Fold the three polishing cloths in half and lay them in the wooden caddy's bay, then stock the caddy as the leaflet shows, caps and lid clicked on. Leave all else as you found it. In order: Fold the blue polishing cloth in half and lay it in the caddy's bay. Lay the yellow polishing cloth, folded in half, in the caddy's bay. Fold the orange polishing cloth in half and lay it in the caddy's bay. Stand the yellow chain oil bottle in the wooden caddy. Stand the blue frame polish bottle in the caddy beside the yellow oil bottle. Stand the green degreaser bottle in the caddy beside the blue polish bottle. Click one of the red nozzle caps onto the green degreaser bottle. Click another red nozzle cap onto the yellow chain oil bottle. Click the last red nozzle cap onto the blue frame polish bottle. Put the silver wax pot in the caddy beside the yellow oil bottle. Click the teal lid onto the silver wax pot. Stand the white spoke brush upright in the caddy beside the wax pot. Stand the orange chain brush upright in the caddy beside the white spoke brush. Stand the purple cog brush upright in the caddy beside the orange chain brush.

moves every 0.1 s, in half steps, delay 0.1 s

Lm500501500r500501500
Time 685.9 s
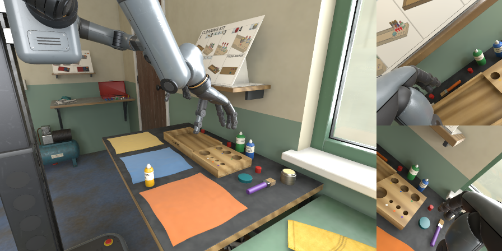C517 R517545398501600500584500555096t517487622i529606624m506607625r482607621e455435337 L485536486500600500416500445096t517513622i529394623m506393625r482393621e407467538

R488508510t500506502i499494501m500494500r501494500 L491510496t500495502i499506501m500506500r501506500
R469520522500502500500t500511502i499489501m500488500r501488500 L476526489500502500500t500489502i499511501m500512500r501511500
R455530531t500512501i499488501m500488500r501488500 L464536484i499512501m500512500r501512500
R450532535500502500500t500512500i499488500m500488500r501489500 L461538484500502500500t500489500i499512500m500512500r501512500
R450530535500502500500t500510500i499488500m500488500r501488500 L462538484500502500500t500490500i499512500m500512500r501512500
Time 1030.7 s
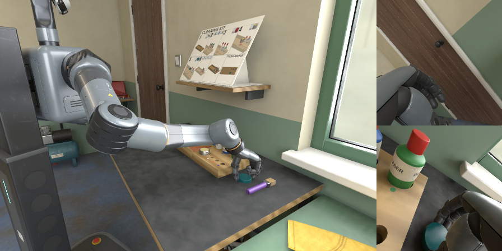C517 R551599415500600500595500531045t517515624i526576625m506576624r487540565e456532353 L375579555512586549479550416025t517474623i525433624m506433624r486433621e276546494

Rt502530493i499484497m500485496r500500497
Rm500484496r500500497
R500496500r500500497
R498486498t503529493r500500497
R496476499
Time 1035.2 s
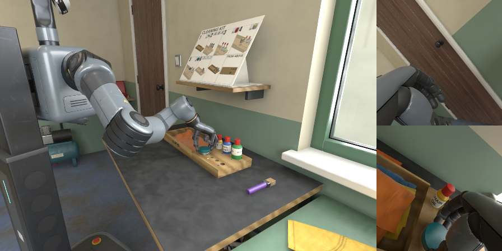C517 R516587455500600500595500531043t517515624i526575625m506576625r486543557e462537361 L375579555512586549479550416025t517474623i525433624m506433624r486433621e276545494

R500504500
hold
R500500500
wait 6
R500502500
hold
R500504500
R500506500
R500506498
R500508498
R500510500
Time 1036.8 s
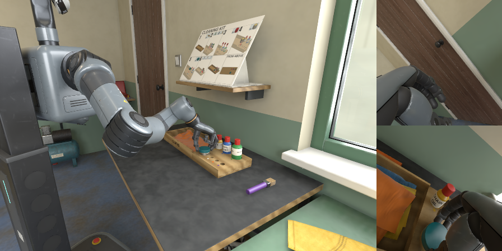C517 R516587455500600500595500531043t517515624i526575625m506575625r486543557e462537361 L375579555512586549479550416025t517474623i525433624m506433624r486433621e276545494

R500510500
R500512498
hold
R500512500
R500510500t502529493m500486496
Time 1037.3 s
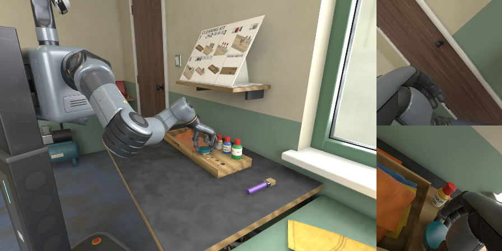C517 R516588455500600500595500531042t517516624i526574625m506575624r486543557e462538361 L375579555512586549479550416025t517474623i525433624m506433624r486433621e276546494

hold
R500512500
hold
hold
hold
R500506500
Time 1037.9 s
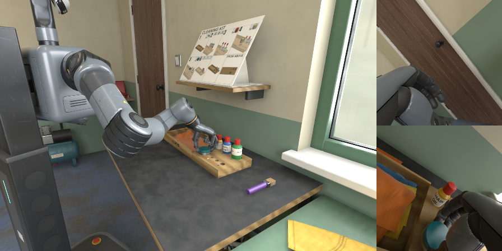C517 R516588455500600500595500531042t517516624i526574625m506575624r486543557e462538361 L375579555512586549479550416025t517474623i525433624m506433624r486433621e276545494

R500502500
R500498500
R500496500
R500492500t502526494i499488497m500488496
R498488500t502520496i499490498m500490497
hold
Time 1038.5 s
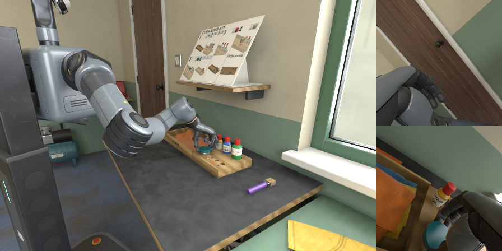C517 R516588455500600500595500531042t517516624i526574625m506575624r486543557e462538361 L375579555512586549479550416025t517474623i525433624m506433624r486433621e276546494

hold
Rt502521496
Rt502524495i499489498m500489497
Rt503527494i499487498m500487497
Rt503529493i499486497m500486496
hold
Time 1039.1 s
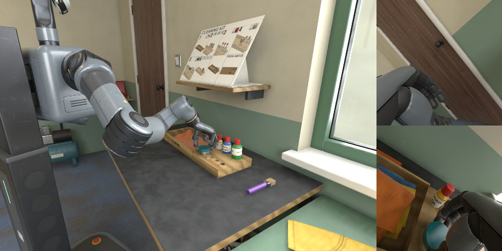C517 R516587455500600500595500531042t517516623i526574625m506575624r486543557e462538361 L375579555512586549479550416025t517474623i525433624m506433624r486433621e276545494

Rt503526494i499487497m500487496
Rt502520496i499490498m500490497
R500502500
R500504500
R500506500t502523496
R500506500t503525495i499488498m500488497
Rt503528493i499487497m500487496
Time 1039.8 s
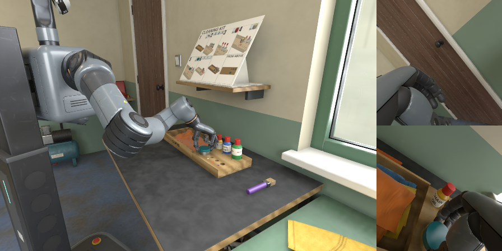C517 R516588455500600500595500531043t517516623i526574625m506575624r486543557e462538361 L375579555512586549479550416025t517474623i525433624m506433624r486433621e276545494

Rt503530493i499486497m500486496
hold
Rt503529493
Rt502522496i499489498m500489497
Rt501508499i500496499m500496499
Rt500499500i500501500m500501500
Rt500499500i500501500m500501500
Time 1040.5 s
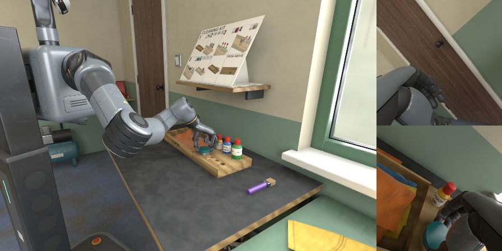C517 R516588455500600500595500531044t517515623i526575625m506575624r486543557e462538361 L375579555512586549479550416025t517474623i525433624m506433624r486433621e276545494

Rt500499500i500502500m500502500
Rt500499500i500502500m500502500
Rt500496500i501506500m500506500r500499502
Rt500492500i501511500m500509500r500499505
Rt500494500i501508500m500507500r500497506
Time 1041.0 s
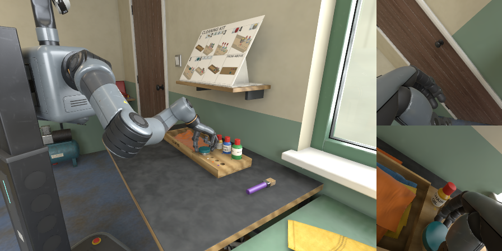C517 R516588455500600500595500531053t517511624i527580625m506581624r487542558e462538361 L375579556512586549479550416025t517474623i525433624m506433624r486433621e276545494

Rt500497500r500498506
Rr500499505
Rt500501500
Rr500500502
hold
hold
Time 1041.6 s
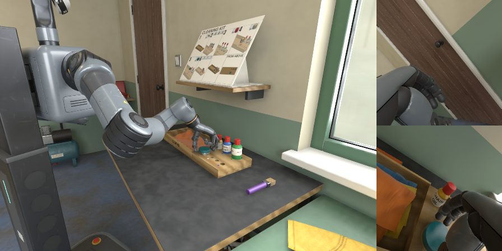C517 R516588455500600500595500531063t517507624i527586625m506586624r487540566e462538361 L375579555512586549479550416025t517474623i525433624m506433624r486433621e276545494

R500488500
R500476500
R500472500
R500476502
R500484500
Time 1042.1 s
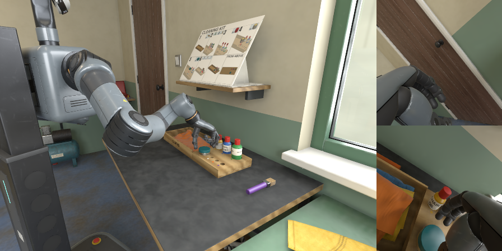C517 R516583455500600500595500531063t517507624i527586625m506586624r487540566e462537361 L375579555512586549479550416025t517474623i525433624m506433624r486433621e276545494

hold
hold
hold
R487492532505498497500t500506500i499494500m500494500
R472484564509496494500t500511500i499489500m500489500e523516529
R468482575512496492500t500512500i499488500m500488500e525518538
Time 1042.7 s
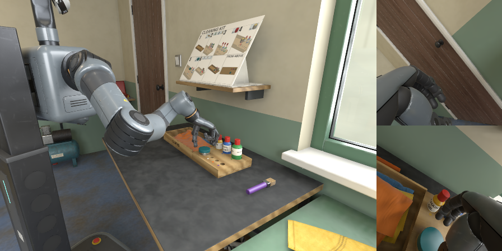C517 R515581458501600501595499532060t517508624i527585625m506585624r487540566e464537362 L375579555512586549479550416025t517474623i525433624m506433624r486433621e276545494

R468482575512496492500t500511500i499488500m500489500e522522541
R468482575512496492500t500508500i500495500m500495500e521526545
R470486574512496492500t500502500i500496500m500496500
R474490576509494494500i500499500m500499500
R475494583507494495500t501505499i500495499m500496499r500500499
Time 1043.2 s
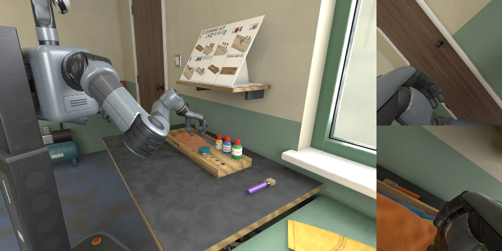C517 R507577479509599512593487534031t517523624i526571625m506571624r487540566e470544374 L375579555512586549479550416025t517474623i525433624m506433624r486433621e276545494

R476500587t500502500i500499500m500499500r500500501
R478502587500496498500t500505499i500497499m500498499r500501500
R480504588500494500500t500499500i500501500m500501500r500500501
R479506590500494500500
R480506588500494498500i500502501m500501501e509512584
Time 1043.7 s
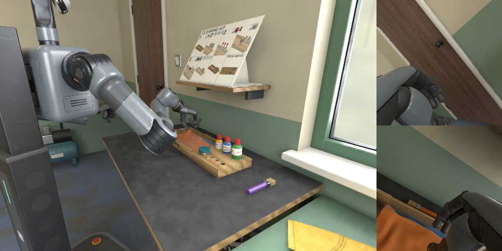C517 R501577503511598515591484538025t517526623i525567624m506568624r487541567e475552397 L375579556512586549479550416025t517474623i525433624m506433624r486433621e276545494

R480506588500494498500e506506581
R480506588502494500500e499504582
R480506588502494500500
R483508582500496498500
R488510577500496498500
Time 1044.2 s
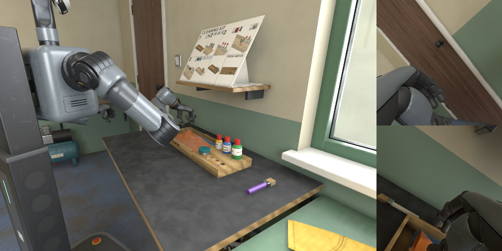C517 R496579528511598515589484543028t517524623i526569625m506569625r487540567e476554421 L375579556512586549479550416025t517474623i525433624m506433624r486433621e276546494

R496512569498496500500
R504518560495496503500
R510522551493496503500
R515524544493496503500
R518526543493496503500
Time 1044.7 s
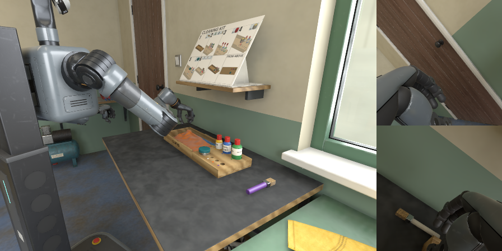C517 R495583546510599511587486547028t517524623i526569625m506569625r487540567e473552439 L375579556512586549479550416025t517474623i525433624m506433624r486433621e276546494

R516526542493496505500
R516526542493498505500
R516524540493498503500
R509516524
hold
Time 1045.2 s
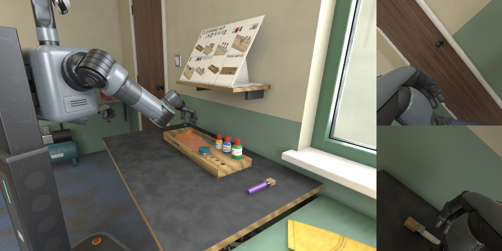C517 R499589556506600505586492550028t517524623i526569625m506569625r487540567e470547452 L375579556512586549479550416025t517474623i525433624m506433624r486433621e276546494

hold
hold
hold
hold
R506508501498500502500t500501500i500498500m500499500
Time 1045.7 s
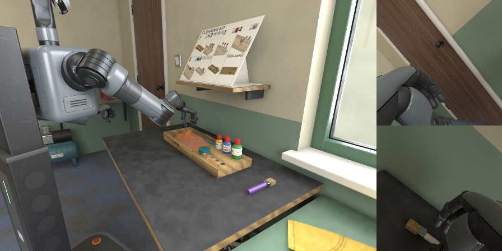C517 R500590558506600504586493550028t517524623i526569625m506569625r487540567e469547453 L375579555512586549479550416025t517474623i525433624m506433624r486433621e276546494

R510514502497498505500t500507499i500495499m500496499r500500498e503490507
R510516502497498505500t500502500i500498500m500499500r500500499e503490507
R512516502497500505500i500501500
R510516502497500505500t500498501i500502500r500500501
R508516502497498504500
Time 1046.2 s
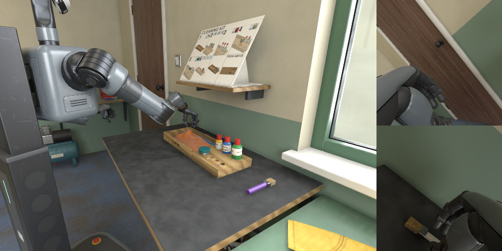C517 R502594559502600501586498551023t517528623i525567625m506567624r487540566e469545455 L375579555512586549479550416025t517474623i525433624m506433624r486433621e276545494

hold
R502502500500500502500
hold
hold
hold
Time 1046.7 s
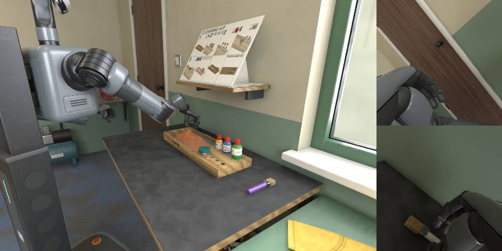C517 R504596559500600500586500551025t517526624i525568624m506568625r487540567e469544456 L375579556512586549479550416025t517474623i525433624m506433624r486433621e276545494

R500502500
R500506498
R500506500
R500506500
R500504500
R500504498
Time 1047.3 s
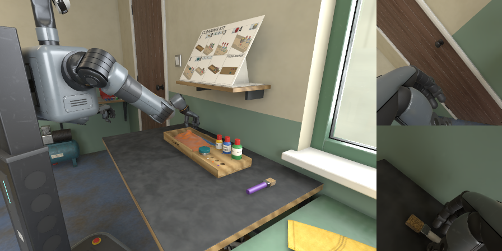C517 R503597559500600500586500551025t517526624i525568624m506568625r487540567e468545456 L375579556512586549479550416025t517474623i525433624m506433624r486433621e276545494

hold
R500504500
R500504500
hold
R500502500
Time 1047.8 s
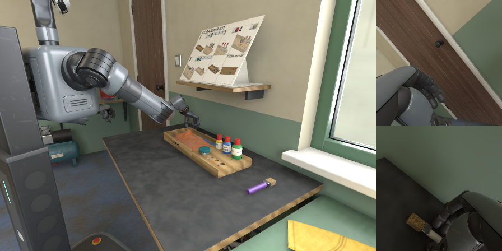C517 R503598559500600500586500551025t517526624i525568624m506568625r487540567e468545456 L375579556512586549479550416025t517474623i525433624m506433624r486433621e276545494

R500504500
R500500500
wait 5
Rt500501500m500499500
R500500498t500506500i500496500m500495500
hold
R500500498t500506500i500496500m500495500
